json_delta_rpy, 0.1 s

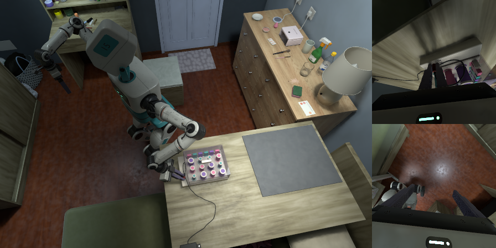R 381 -355 252, 0 0 -100, 0 -100 0, 128. L 140 580 55, -41 45 -79, -74 -67 0, 12. Base. Camera 368 903 1375, -32 -39 -86, -77 64 -1

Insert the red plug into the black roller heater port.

{"left": {"grip": 0.25}}
